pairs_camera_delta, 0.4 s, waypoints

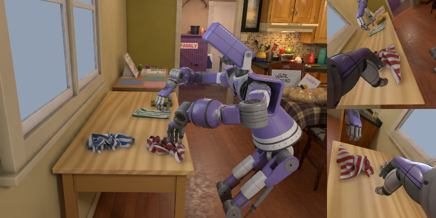R 7 -2 1593, -9 97 22, -64 12 -76, 36, tips 15 21 125, 21 72 126, 4 73 125, -13 74 121. L 65 158 1298, -4 93 35, 30 35 -89, 38, tips 15 -20 124, 21 -74 125, 4 -74 126, -13 -75 122. Base. Camera 1450, 2 -95 -30

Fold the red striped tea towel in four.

R: position x=+0 y=+0 z=+0 grip=-1 thumb thumb_x=+0 thumb_y=+0 thumb_z=+0 index index_x=+0 index_y=+0 index_z=+0 middle middle_x=+0 middle_y=+0 middle_z=+0 ring ring_x=+0 ring_y=+0 ring_z=+0 | L: position x=+7 y=+94 z=+38 rotation rx=-0.5 ry=+6.3 rz=+1.8 grip=-1 thumb thumb_x=+0 thumb_y=+0 thumb_z=+0 index index_x=+0 index_y=+0 index_z=+0 middle middle_x=+0 middle_y=+0 middle_z=+0 ring ring_x=+0 ring_y=+0 ring_z=+0 | base forward=+0 left=+0 turn_left=+0.0
